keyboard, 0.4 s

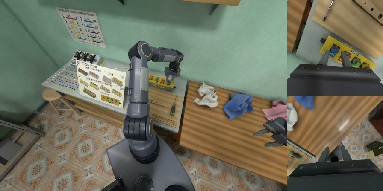R 535 495 103, 0 100 0, 44 0 -90, 39. L 219 643 606, 0 100 0, -100 0 -10, 38. Base. Head 60 55. Camera 1531, 0 82 57, 100 0 0

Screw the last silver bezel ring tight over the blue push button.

L> a43 r60 w14 z40
